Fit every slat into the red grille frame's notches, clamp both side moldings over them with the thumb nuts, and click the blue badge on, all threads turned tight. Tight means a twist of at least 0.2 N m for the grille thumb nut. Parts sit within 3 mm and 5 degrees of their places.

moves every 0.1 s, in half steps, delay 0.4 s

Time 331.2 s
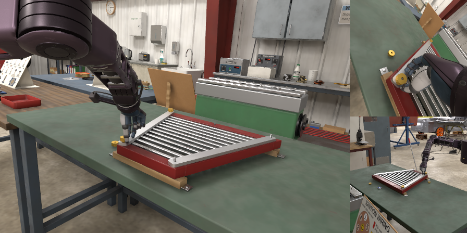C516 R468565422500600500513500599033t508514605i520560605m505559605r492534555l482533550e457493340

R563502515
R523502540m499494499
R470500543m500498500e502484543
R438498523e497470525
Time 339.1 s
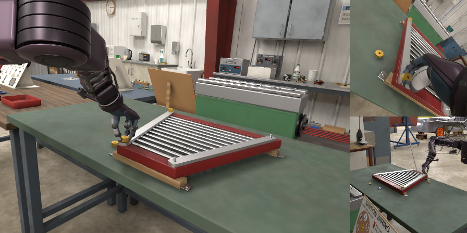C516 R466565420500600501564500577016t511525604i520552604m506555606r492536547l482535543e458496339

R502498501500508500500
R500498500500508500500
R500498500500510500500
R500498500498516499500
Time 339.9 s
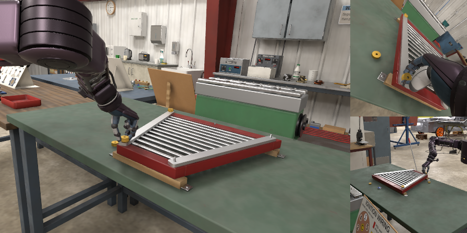C516 R466565420500600501571499571016t512525604i520552604m507555605r492536547l482535543e458497340

R501498498498510499500t510527489m497483492
R501498498500508500500
R501498498500508500500
R498500499500498500500
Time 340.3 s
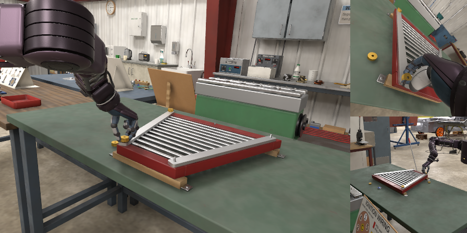C516 R466565420500600501579499561016t512525604i520551604m507556605r492536547l482535543e458498342

hold
hold
hold
hold
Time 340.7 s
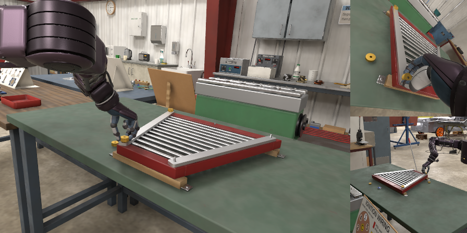C516 R466565420500600501582499557016t513525604i520551604m504556605r492536547l482535543e458498343

Rt505515495i499495498m501490496
Rt500501500i500499500m500499500
Rt500498500i500502500m500502500
Rt500496500i500504500m499504500
Rt501491499i500510500m499509499r500500501l500500501
Rt500490500i500512501m501509500r500499503l500499503
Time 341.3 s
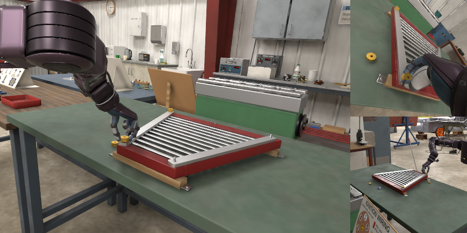C516 R466565420500600501580499559017t513525604i520552604m504556605r492536547l482535543e458498342

Rt500493500i499509501m501504500
Rt499498500i499503500m502500500r500498505l501498505
R498498503r500500504l500500503
R499496502i500499500r500500503
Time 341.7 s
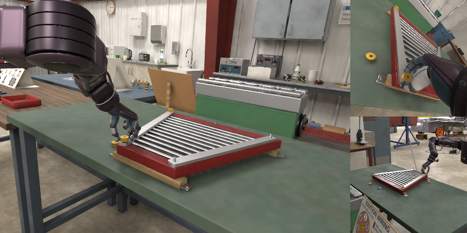C516 R466565420500600501581499559029t513519604i520559605m503563605r492536547l482535543e458498342

R497488500r500500503l500500501
R497478500498500499500l500500501
R493464510l501499502
R486454527
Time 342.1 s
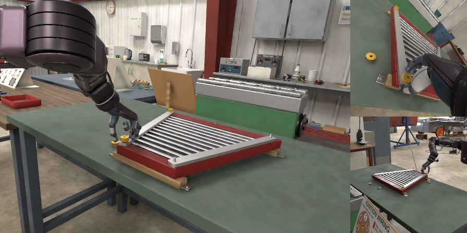C516 R466565420500600501581499559037t513514604i520564605m505565605r492534553l482533548e458499342

R475454551497498500500
R463472574497496500500e493478573
R459492586500496500500e489490590
R461506585
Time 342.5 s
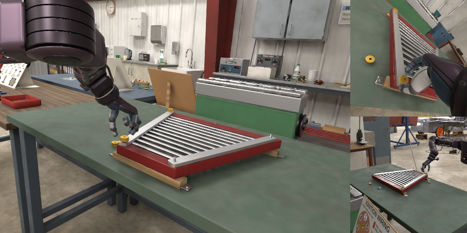C516 R465560421500600500581499559037t512514604i520564605m505565605r492534555l482533549e458496343

R465520568500498500500
R473534549
R483546532501498498500
R492552514
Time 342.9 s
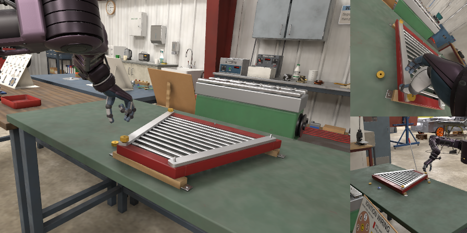C516 R459555436500600499580500560037t512514604i520564605m505565605r492534555l482533550e456492356

R495552504
R498544499
R498530499e499516504
R497514500
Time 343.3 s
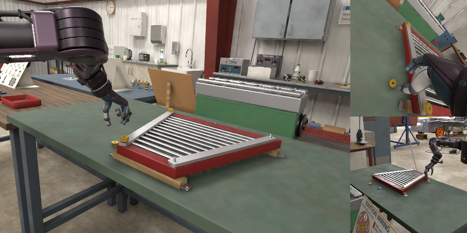C516 R454563445500600499579500561037t512514604i520564605m505565605r492534555l482533550e454497368

hold
hold
hold
hold
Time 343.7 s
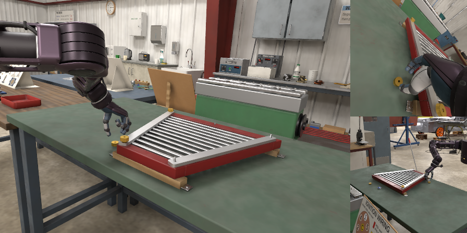C516 R454571445501600499579500561037t512514604i520564605m505565605r492534555l482533550e454503369

R498508499
R498520499
R497528498
R496532499
R497530500
R497524500
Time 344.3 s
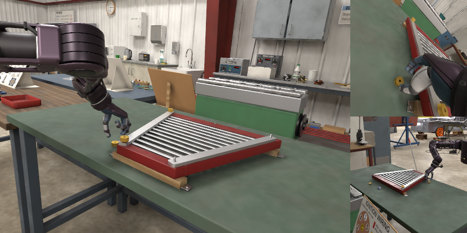C516 R454572445501600500579500561037t512514604i520564605m505565605r492534555l482533550e454503370

R498512499
hold
hold
R497500500
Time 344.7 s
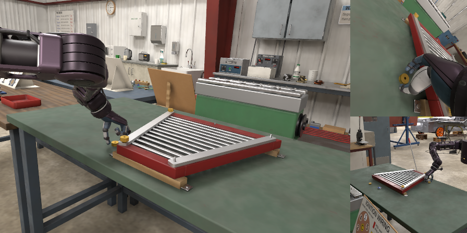C516 R454579445501600500579500561037t512514604i520564605m505565605r492534555l482533550e454508370

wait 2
Rt500504501i500495500m500495500
hold
Rt500504500i500495500m500495500
Rt500505500i500495500m500495500
Rt500505500i500495500m500495500
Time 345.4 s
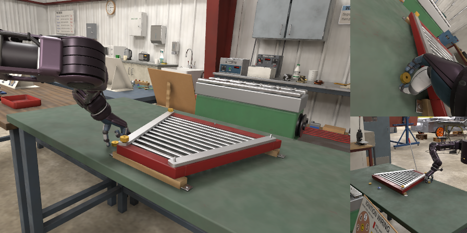C516 R454580444501600500579500561037t512514604i520564605m505565605r492534555l482533550e454509370

Ri500495500m500495500
Rt500505500i500494500m500495500
Rt500500499i500499500m500495500
Rt500504499i500498499m500499499
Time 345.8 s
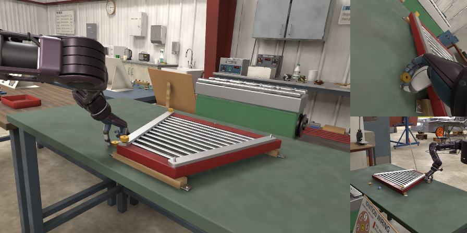C516 R454580444501600500579500561027t513519605i520558605m505559605r492534555l482533550e454509370

Rt501509497i499496498m500498498r500500499l500500499
Rt501513497i499495498m500497498r500500497l500500498
Rt501510498m500497499
Rl501500498
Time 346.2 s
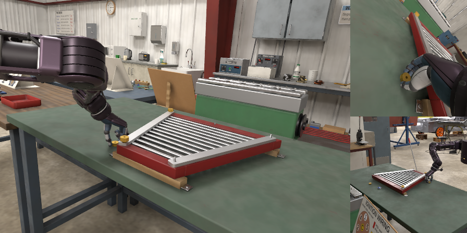C516 R454580444501600500579500561020t512521605i520554606m505554606r492534555l482533550e454509370

R497496500r500500498l501500498
R497492500r500500498
R499480502
R499464502r499500498l500500498e502472497
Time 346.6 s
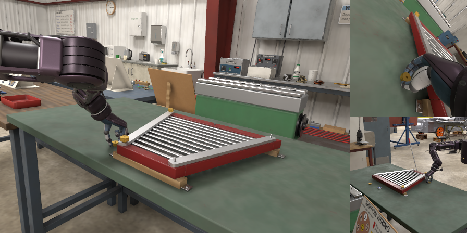C516 R454580444501600500579500561019t512523604i520555605m505554605r492534553l482533548e454509370

R497438500e499454494
R500416497500498500500e502440487
R513408485500492500500r500501498l500501499e506436463
R531412466499486502500e510442436
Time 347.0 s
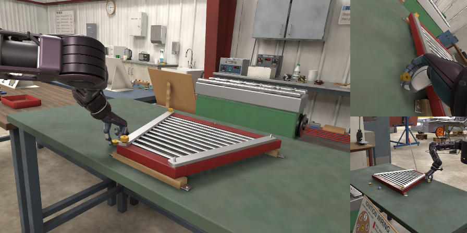C516 R454578445501600500579500561019t512523604i520555605m505554605r492534551l483533546e454508370

R550438442499476502500t502510497i499494498m500495498l500501499e513458411
R565468428500470500500t502511497r500501499l500501499e513478394
R572488421500468500500t502512497i499493498
R574494418500466500500r500501499l500501499
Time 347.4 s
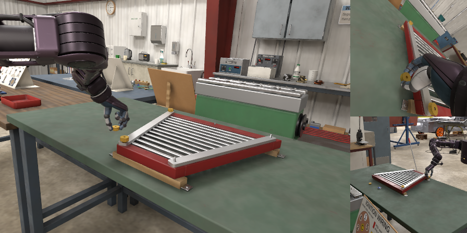C516 R455563443501600500578500563019t512523604i520555605m505554605r491534549l482533545e455498366

R573498419500466500500
R573498419500466500500
R573498419498466499500
R573498419498466499500
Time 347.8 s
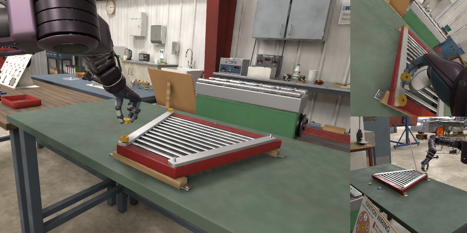C516 R468555430500600500564500577019t513523604i520554605m505554605r492535548l482534543e457492347

R573500419498464499500
R571500423500466500500
R564502430500468500500
R551504441500474500500
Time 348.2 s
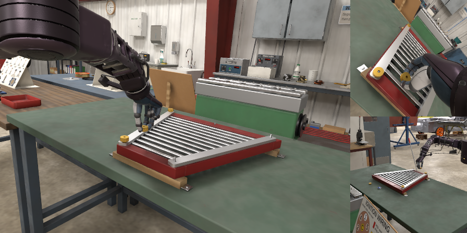C516 R483554413500600500544500590018t513523604i520555605m505554605r492536547l482535543e456494329

R535512461498482499500e502518504
R518516478498490499500e500510503
R506512492
R501504498498498499500
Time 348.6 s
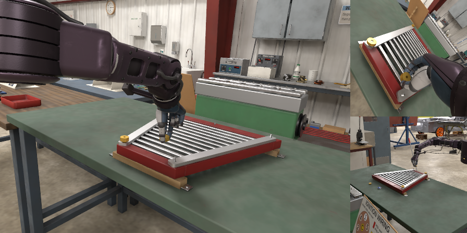C516 R498555397500600500523500597018t513523604i520555605m505554605r492536547l482535543e455502322

hold
R496498502
hold
R497498500
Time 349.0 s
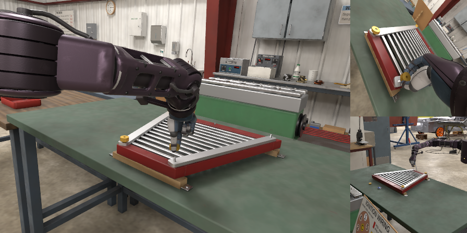C516 R503557391500600500514500599018t513523604i520555605m505554605r492536547l482535543e455505322

hold
hold
R498504503
R498508503503500500500
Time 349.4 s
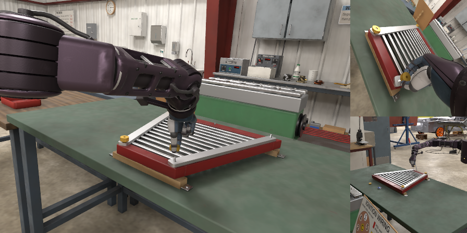C516 R504558391500600499513501599018t513523604i520555605m505554605r492536547l482535543e456505322

R499510502
R500510500
R499510502
R498510503
R496508502
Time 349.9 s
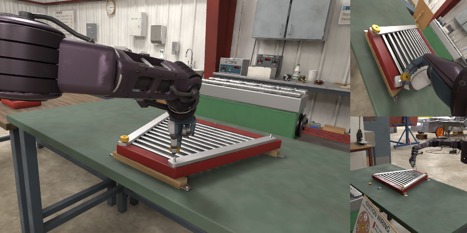C516 R504559391500600500513500599018t513523604i520555605m505554605r492536547l482535543e456506323

R497506500
R497506500
R497508500
R497508500
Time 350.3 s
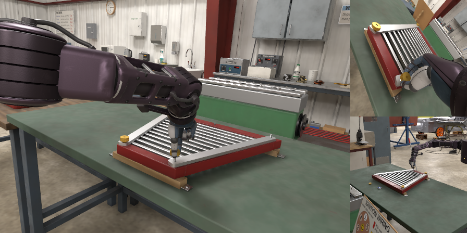C516 R504561391500600500513500599018t513523604i520555605m505554605r492536547l482535543e456507323

R497508500
hold
hold
Rt501508498i499495499m500497499
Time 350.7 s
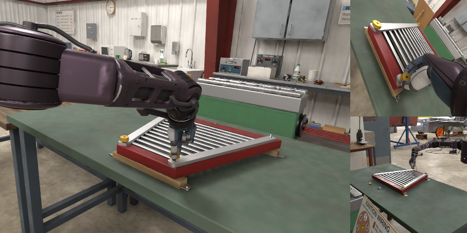C516 R504563391500600500513500599018t513523604i520555605m505554605r492536547l482535543e456508323

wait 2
R497500500t501505499i500497499m500498499
Rt500501500i500499500m500499500
Rt500498500i500502500m500502500
Rt500496500i500504500m500504500
Ri500504500m500504500
hold
Rm500502500r500499502l500500501
Ri500501500r500498505l500499503
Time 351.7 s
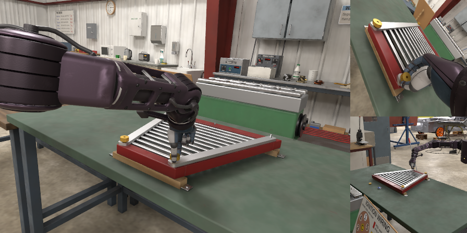C516 R504564391500600501513499599021t512522604i520556605m505555605r492536547l482535543e456509323

R488498499m500501500r500500504l501497504
R465496490m500501500r500500503l501498504
R471496482r500500502l500500503
R527498479l500500502
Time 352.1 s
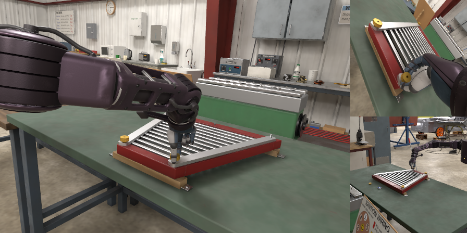C516 R504564391500600500513500599028t512519604i520559605m505559605r492535548l482535543e456509323

R567500495r500500502
R549502527m499493499r500500502l500500501e519504564
R504502544i498495499l500500501
R456498538m500499500
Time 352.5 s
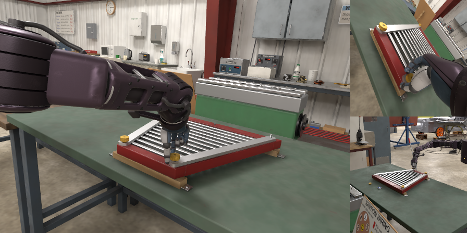C516 R500564389501600501513499599031t512518604i520560605m506565606r492534552l482533548e454508319

R437496510r500499501
R441496476
R476496461t508508500i500501500r500500501
R541500465t502503500
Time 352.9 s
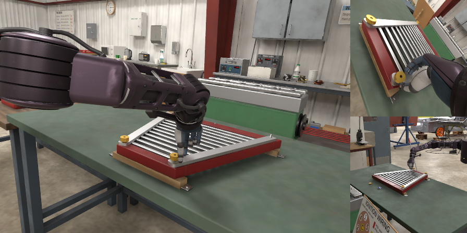C516 R507564394500600500513500599030t511517604i520560605m505560605r492534554l482533549e457509328

R575502491
R552504524
R504502544i500496500e509496536
R456498538e501482496
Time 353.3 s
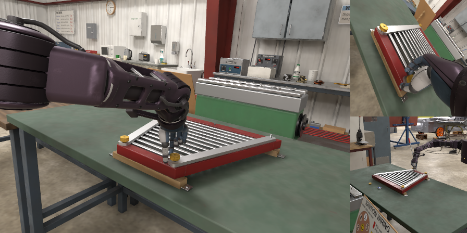C516 R500564389501600501513499599030t513518604i519560605m506562606r492534555l482533549e454507319

R435496509
R438496477
R476496461t509507500
R542500464t503503500
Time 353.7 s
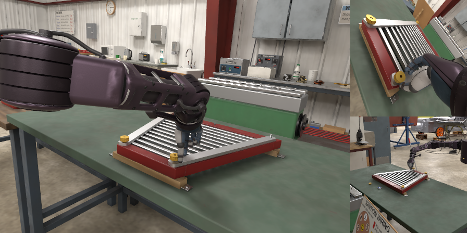C516 R507565394500600500513500599030t511517605i520561605m506560605r492534556l482533549e457510328

R574502488t500501500
R552502524t499500500
R504502544
R455498540i499499500e499484494
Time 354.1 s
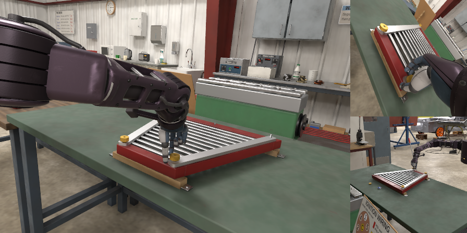C516 R500564389501600501513499599030t513519605i520560605m506562606r492534556l482533549e454507319

R434496510
R438498477
R476496461t508507500
R544500465t502503500
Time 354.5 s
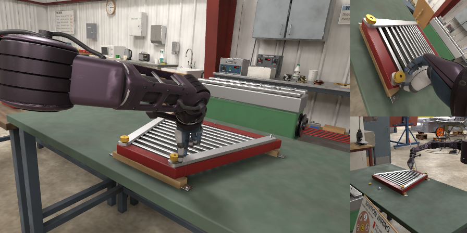C516 R507565394500600500513500599030t511518605i520560605m506560605r492534556l482533549e457510328

R574502488t500501500
R552502524
R504502544
R455496540t500499500e501486496
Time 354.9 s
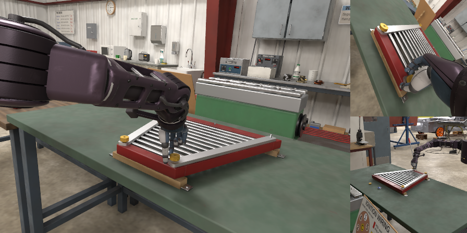C516 R500564389501600501513499599030t513518605i520560606m506562606r492534556l482533549e454507319

R434496510e491476460
R438498477t506503500
R476496461t508508500
R542500464t502503500
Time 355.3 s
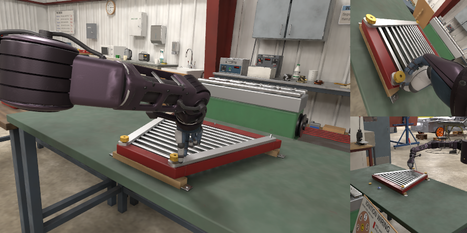C516 R507565394500600500513500599030t511518605i520560606m506560605r492534556l482533549e457510328

R576500489
R553502525
R504502544i499495499
R455498537i500499500
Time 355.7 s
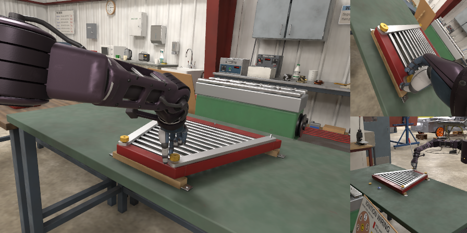C516 R500564389501600501513499599030t513519605i520560606m506562606r492534556l482533549e454507319

R435496509
R440496478e486482444
R477496462t508507500e489492460
R541498465t502502500e503506507
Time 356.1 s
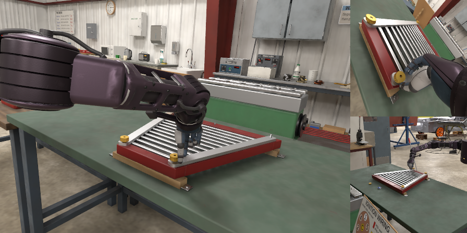C516 R507565394500600500513500599030t511517605i520560605m506560605r492534556l482533549e457510328

R573502490
R552504524t499500500
R502502543i499496499
R455496537
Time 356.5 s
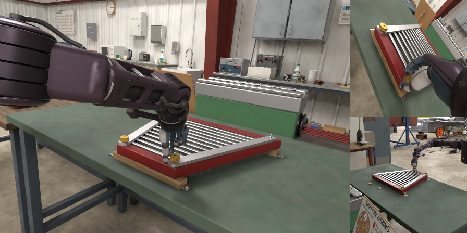C516 R500564389500600500513499599030t513519605i520560606m506562606r492534556l482533549e455507319

R437496510
R440498478
R476496461t508507499
R542498464t502503499
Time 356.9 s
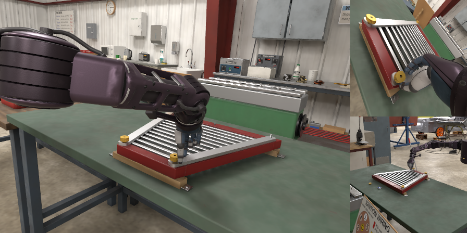C516 R507565394500600500513500599030t511517605i520560605m506560605r492534556l482533549e457509328

R573502490t500501500e517512553
R552504524t499499500
R504502544
R456498538
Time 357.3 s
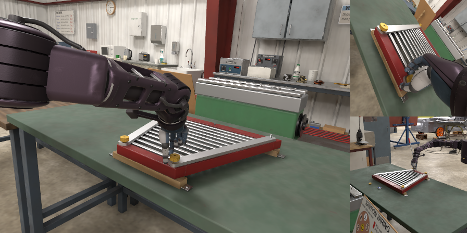C516 R500564389501600501513499599029t513519604i520560605m506562606r492534556l482533549e454507319

R434496510
R441496476t506504500
R479496461t508508500
R542500464t503503500
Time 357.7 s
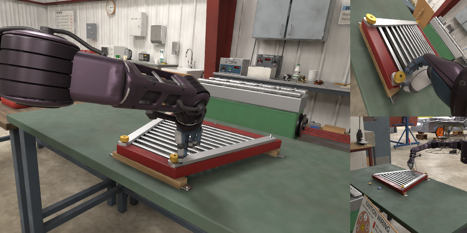C516 R507565394500600500513500599030t511517604i520560605m506560605r492534556l482533549e457509328

R573502490t500501500
R552502524t499499500
R502502543e511492537
R456496538e501482496
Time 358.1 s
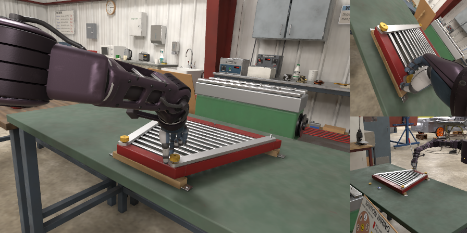C516 R500564389501600501513499599030t513519604i520560605m506562606r492534556l482533549e454507319

R445494513e495484469
R471498489t506503500e494494474
R501498481t508508500e496502488
R512500486t504506500
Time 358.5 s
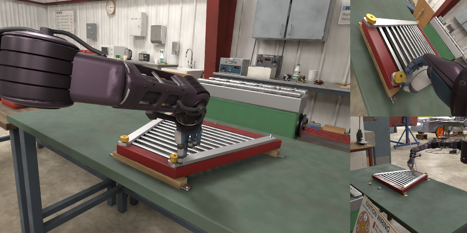C516 R507565394500600500513500599030t511517604i520560605m506560605r492534556l482533549e457509328

Rt501502500
Rt499500500
hold
hold
